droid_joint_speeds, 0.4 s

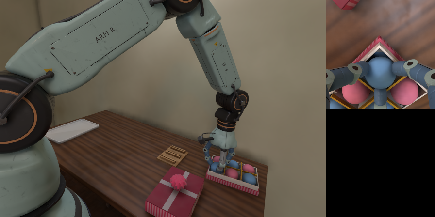R joints 28 39 97 7 37 -58, 444 -252 48, 1 0 -100, 91 41 1, 34, tips 0 -25 146, 21 13 146, -21 12 146. Torso joints 260. Base. Camera -124 -356 435, 80 50 -33, 55 -83 7

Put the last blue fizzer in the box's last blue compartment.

[0.00, 0.00, 0.00, 0.00, 0.00, 0.00, 0.74, 0.000, -0.031, 0.009, 0.035, 0.022, 0.014, -0.034, 0.022, 0.013, 0.000, 0.000, 0.000, 0.000]
